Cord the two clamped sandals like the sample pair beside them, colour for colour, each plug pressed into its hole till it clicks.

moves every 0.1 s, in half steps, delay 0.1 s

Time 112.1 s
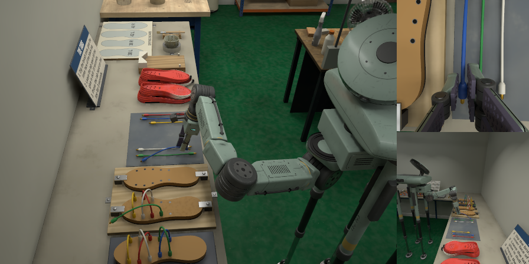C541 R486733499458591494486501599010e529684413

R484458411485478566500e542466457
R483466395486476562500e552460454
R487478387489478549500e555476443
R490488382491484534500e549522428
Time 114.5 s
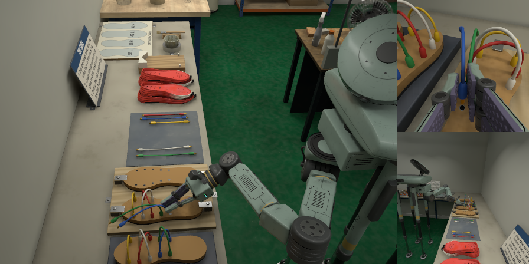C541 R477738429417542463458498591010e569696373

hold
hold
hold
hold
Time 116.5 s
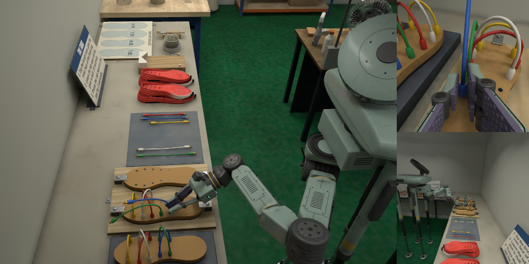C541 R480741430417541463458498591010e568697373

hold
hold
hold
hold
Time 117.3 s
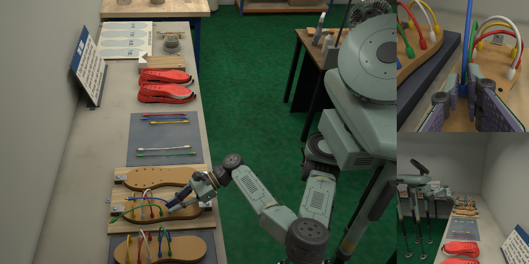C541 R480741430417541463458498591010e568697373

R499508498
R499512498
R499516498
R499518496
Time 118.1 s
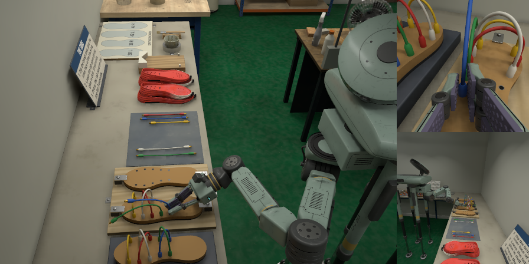C541 R480743430416540463458497591010e568699373

R499510498
R499504498
R499500498
R499498498
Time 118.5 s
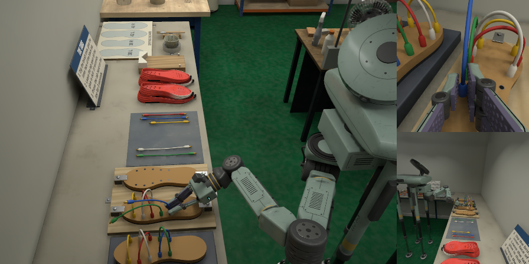C541 R480743430417541463458498591010e568698373

R499496498
hold
hold
hold
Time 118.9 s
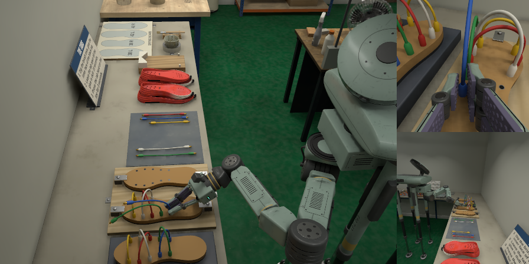C541 R480743430417542463458498591010e568698373

hold
hold
hold
hold
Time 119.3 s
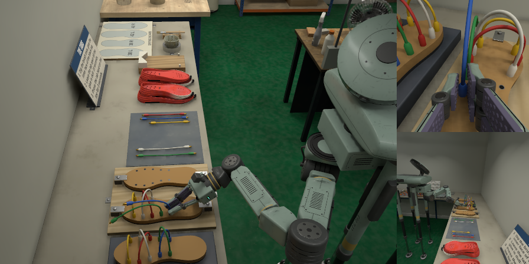C541 R480743430417543463458498591010e568698373

hold
hold
hold
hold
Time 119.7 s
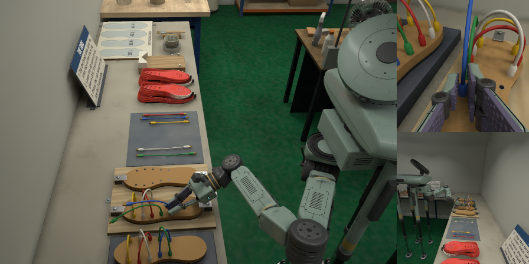C541 R480743430417543463458498591010e568698373

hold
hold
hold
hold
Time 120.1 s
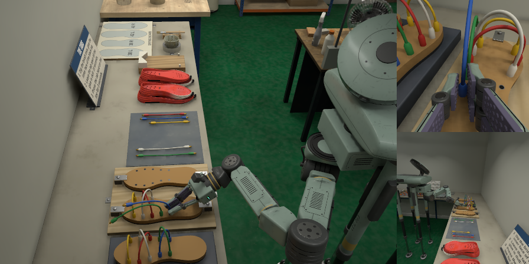C541 R480743430417543463458498591010e568698373

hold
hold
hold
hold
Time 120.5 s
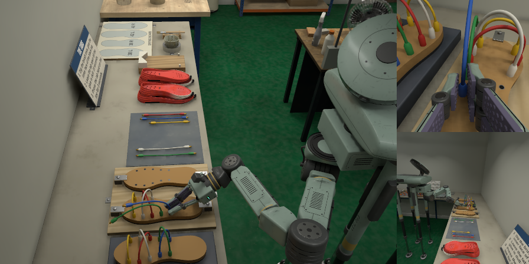C541 R480743430417543463458498591010e568698373

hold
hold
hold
R501496498498498501510
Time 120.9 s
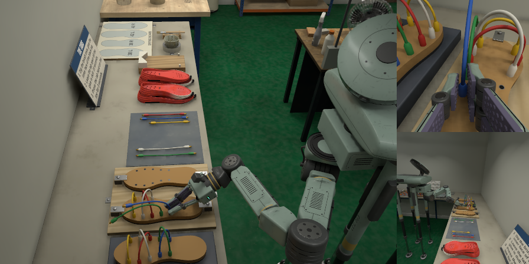C541 R480743430417543463458498591010e568698373

hold
hold
hold
R501500504501500498500e500492500
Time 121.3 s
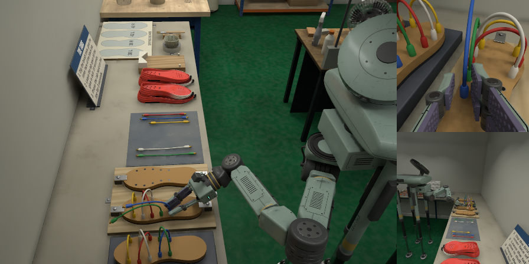C541 R480742430418542462457498590020e568697373

R508492508503500495500e504486499
R518480512506500490500
R528466519509500481500
R531456521517496479500
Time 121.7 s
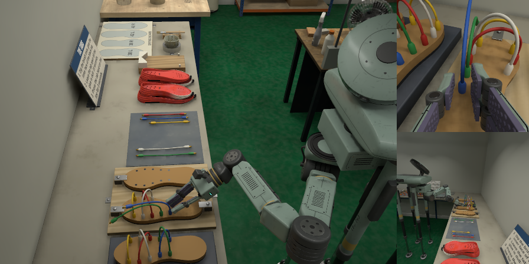C541 R484738433421551464457498590020e569694373

R516452514532484487500
R497452503545470498500
R481456493558454509500
R473462487564444515505e476534503
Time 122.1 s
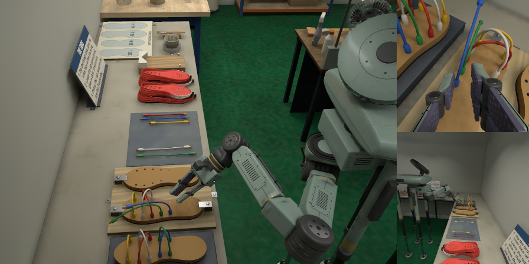C541 R484728434430564468439471574020e568697373

R478470487565440517500e474532505
R483474492565438517500e483506507
R486480496563438518500e488496508
R486480496563434518500e492482508
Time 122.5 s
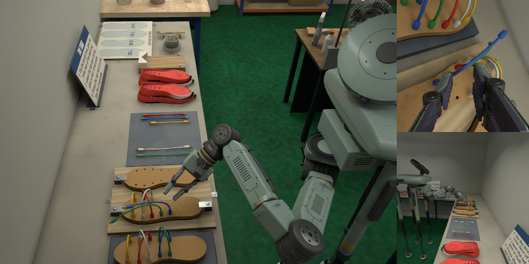C541 R480722432436571470423438518026e564699374

R479482493561434516500e488484510
R470480490559430517500e484484511
R465480487557430517500e485482513
R460480484554430516500e479490514
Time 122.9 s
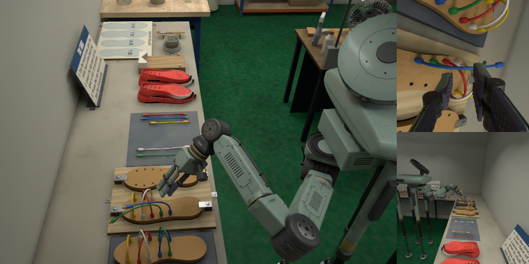C541 R474718430442576471440436452025e561696377

R458480483556428514500e473498516
R458482485556428514500e481484516
R458484485552428515500e481486516
R458488485552428515500e478504512
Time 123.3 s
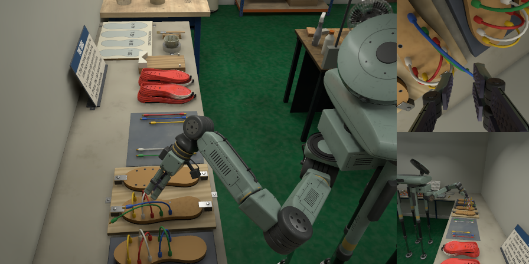C541 R465713426449582474485462409025e555693381

R461500486547432514500
R465506487541440512500
R475508490529456508500
R485508492516472504500
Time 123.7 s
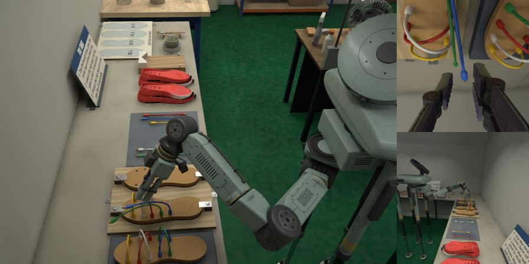C541 R458714423453586478529492405025e550698383

R493504496507488502500
R498500501502496501500
hold
hold
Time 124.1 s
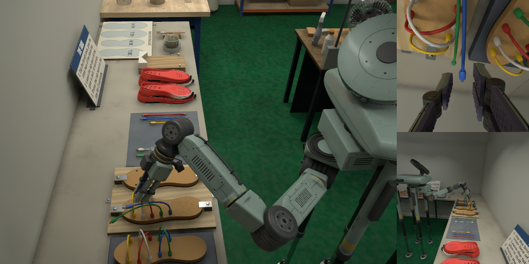C541 R457715423454586478535496407025e549698383

R493512496501502496500
R485526492503504489500
R481534491504504486500e488508508
R481536493504502491500e488508508
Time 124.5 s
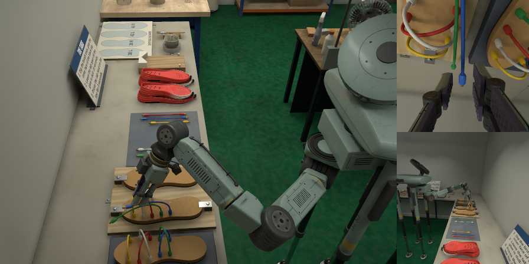C541 R454719421459589481533495406026e547700385

R486528494501500496500
R491520496
R495510497500500500500
hold
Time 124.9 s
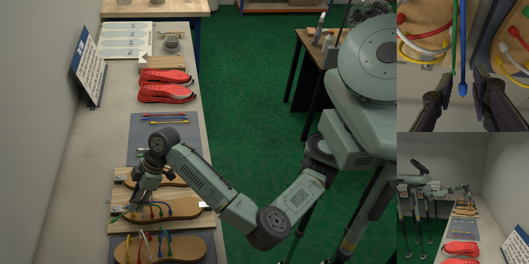C541 R452724420461590482533495406025e546702385

hold
R500500500500500500474
hold
hold
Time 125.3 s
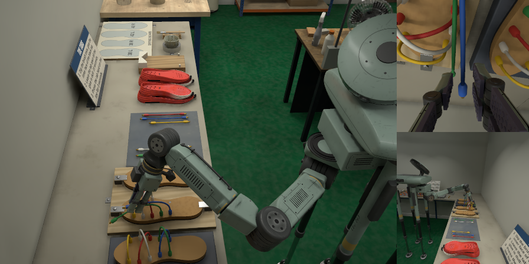C541 R452724420461590482533495406020e546702385

hold
hold
hold
hold
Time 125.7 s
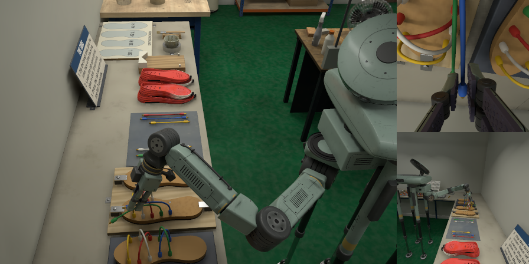C541 R452724420461590482533495406011e546702385

hold
hold
hold
R506490507494512500500
R514478515484528500500
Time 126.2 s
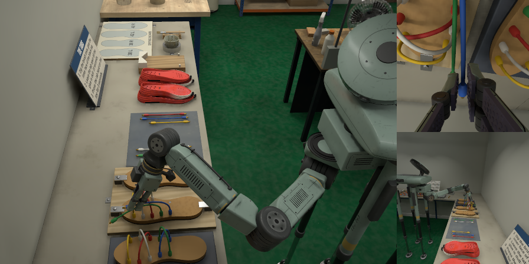C541 R452723421461590482529493405010e546701385

R519468522471548500500
R520466528463562500500e517466495
R520476536456568498500e519466495
R521486544451570497500e512474499
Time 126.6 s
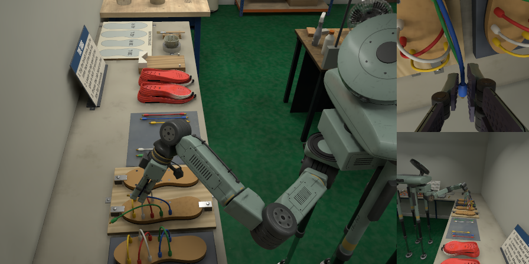C541 R457717427452584477488467406010e550695384

R526496555447570496500e507472504
R532500564446570494500e508466506
R534502555445566495500e510466506
R532506539442564493500e513470503
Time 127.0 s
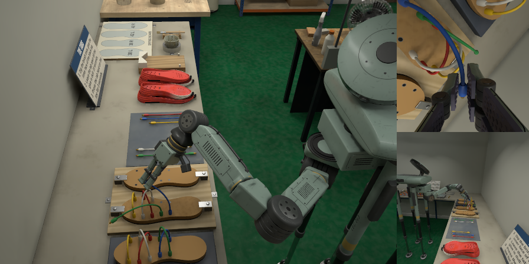C541 R463717439441575471446436445010e552688385

R527510524440562492500e519468501
R523514514437558491500e513488494
R517518510435558489500e505502496
R512522507435554489500e501510496
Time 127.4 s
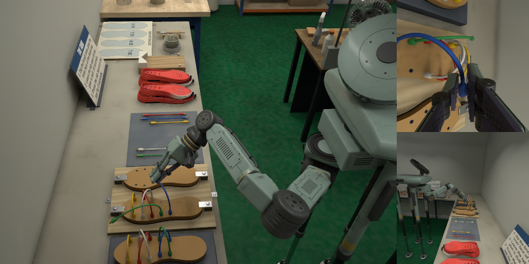C541 R468720443431565467429430508010e554685385

R507522504433552490500e499506498
R507524502430550488500e499504498
R508526500430546486500e500500500
R510530497427544485500e498508499
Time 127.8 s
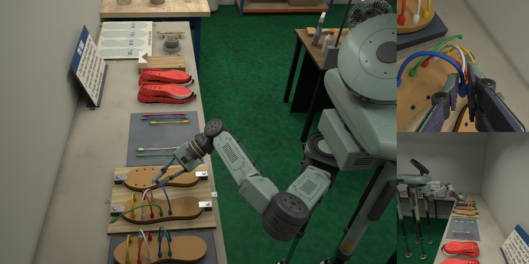C541 R470725444423553463439457566010e554686384

R509530495432538488500e498502501
R508532498439532490500e494510500
R503538497459522493500e493516498
R501544496480512495500e494518500
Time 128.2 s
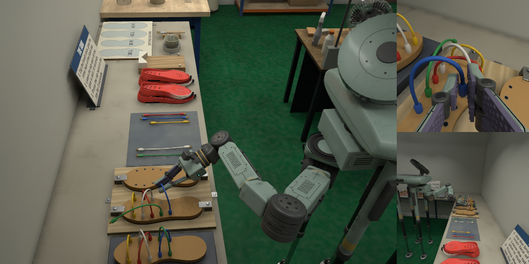C541 R471732443418543461455495589010e553688384

R500536494
R500522494498500499500
hold
hold
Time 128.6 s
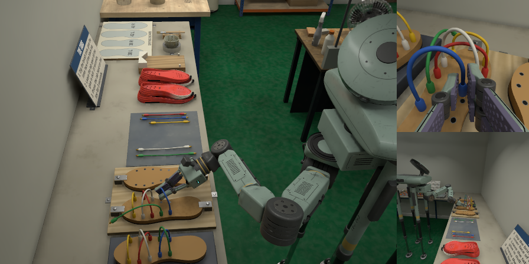C541 R471738442418542461457499590010e553690384

R500500500
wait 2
R500504500
R500510500
R500512500
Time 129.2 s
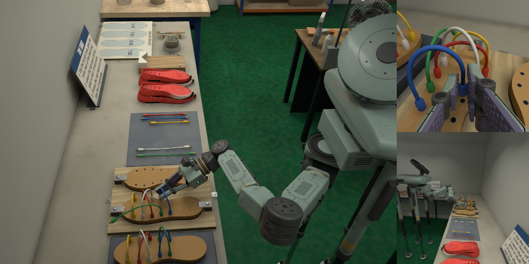C541 R471738442418542461457499590010e552691384

R500510500
R500508500
R500508500
R500508500
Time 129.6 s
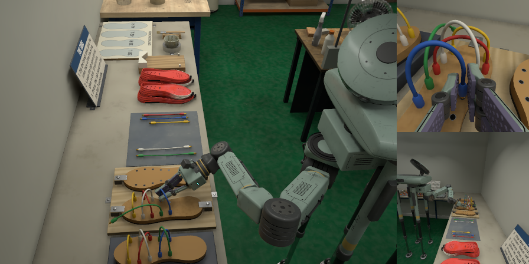C541 R471740442418542461457499590010e552692384

R500508500
R500508500
hold
hold
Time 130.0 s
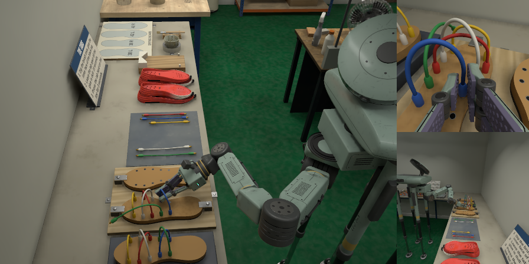C541 R471741442418542461457499590010e551692384

R500510500
R500514500
R500518500
R499524498
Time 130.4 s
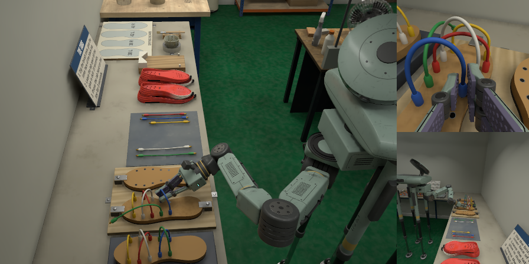C541 R471742442417541461457499590010e551692384

R499528498
R499528498
R499524498
R499522498
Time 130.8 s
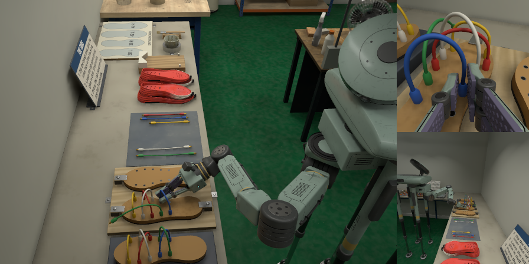C541 R471743442417540461457498590011e550694384

R499512498
R500504500
R500500500
R500496500
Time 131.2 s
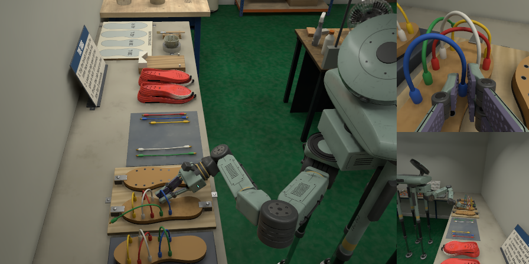C541 R471743442418542461457499590010e551693384

hold
hold
R502496499500500500510
hold
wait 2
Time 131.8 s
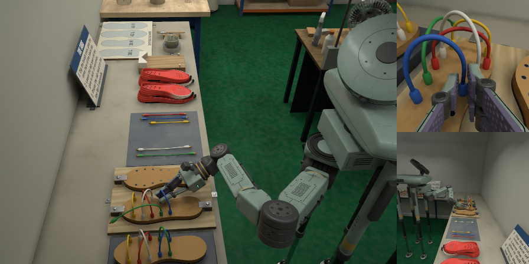C541 R471743442418543462457499590010e551693384

hold
hold
R500502500
hold
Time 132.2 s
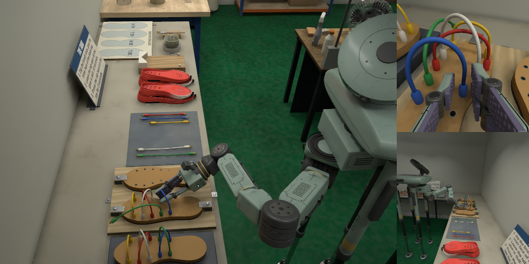C541 R471742442418543461457499590021e551693384

R505500503
R517494508503500495500
R531484514508498492500
R540474518513496488500
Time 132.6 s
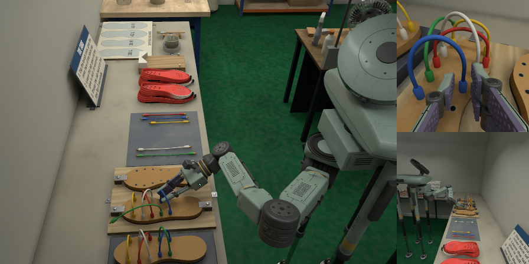C541 R475741444420546462456498590021e552692383

R533464514528486490500
R513450503550470494500e507520490
R495444491566454498505e502526491
R488446487571444501500e502500499
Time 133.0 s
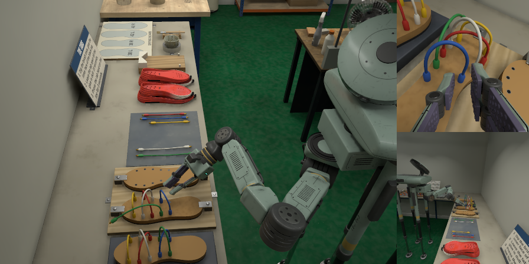C541 R479731445430562465439472574021e554695381

R486454487571438501500e502480506
R487460491566434500500e495476512
R483466490566430498500e489488511
R478472487562428497500e493478512
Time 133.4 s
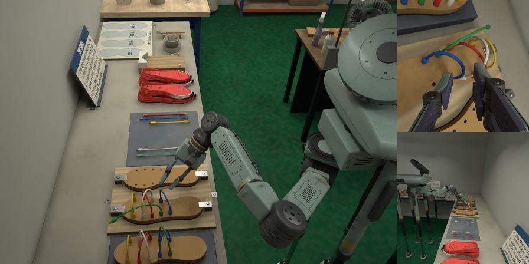C541 R476721442446579471416448514025e553691383

R465478479555424497500e486480518
R450484468548418495500e470492527
R437492461543414490500e457504533
R432496457540414489500e453504538
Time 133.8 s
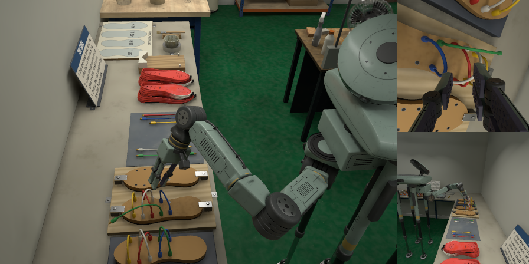C541 R466718436466591477427459445026e547689389

R432496457539416489500e455508540
R431498455539414489500e454510544
R430506459535418490500e453510548
R435522462528426490500e452510551
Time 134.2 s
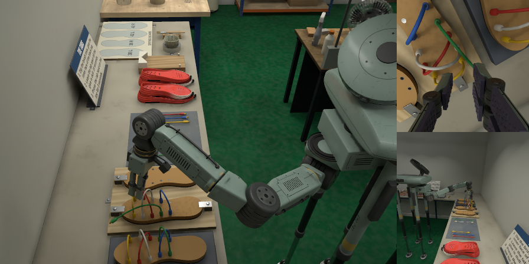C541 R451718427486599491475487404026e536691399

R443540466520436490500
R448558471511444489500
R459558478506460490500
R469544484503472495500
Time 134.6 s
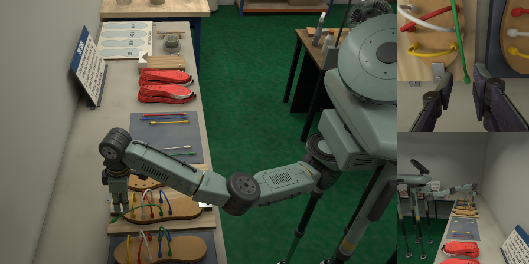C541 R440728421498600499516500401026e526695410

R482528488501482498500
R492512494
hold
hold
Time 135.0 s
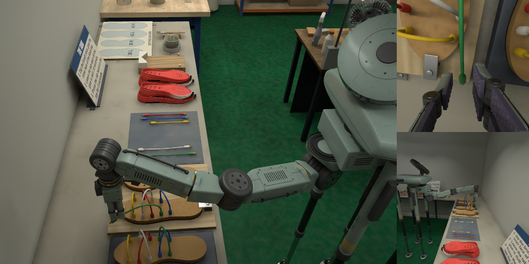C541 R437732419499600500524500403026e524697413

R498520501499498502500
R496538501
R496544501500498500500
R498534501
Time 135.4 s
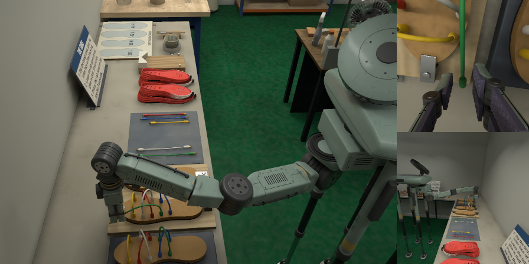C541 R437738419499600499525500403026e524700411

R500518500
hold
hold
R500498500500500500474
hold
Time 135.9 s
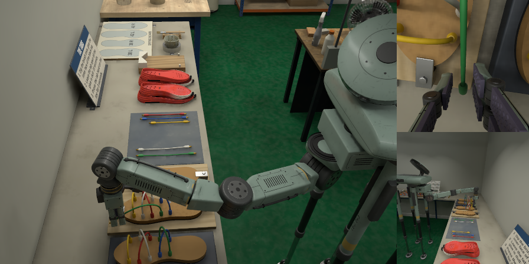C541 R437740419499600499525500403025e525702410

R500500500
hold
hold
hold
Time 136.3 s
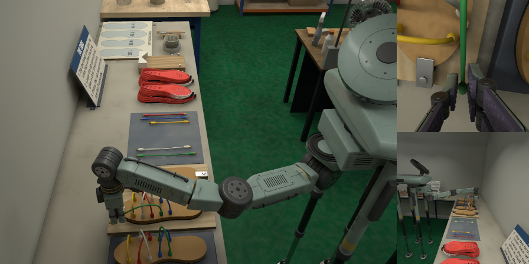C541 R437740419499600499525500403011e525702410

hold
hold
hold
hold
R506482500499510504500
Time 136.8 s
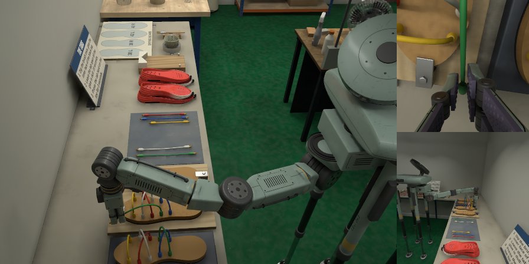C541 R437740419499600499525500403011e525702410

R512460505500524506500e517478479
R520432513501540510500e527466470
R526418526499550513500e529464469
R530420541496560514500
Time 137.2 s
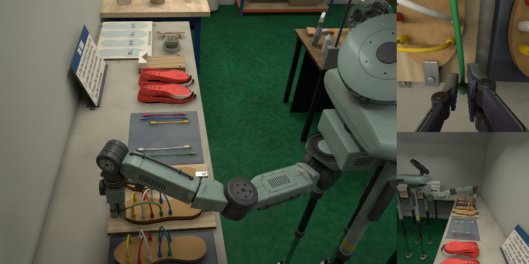C541 R440729421492600500503500400011e530696404

R534434555492570515500
R542452569490578517500
R552472575489578520500e532500460
R565488571485576521500e539504454
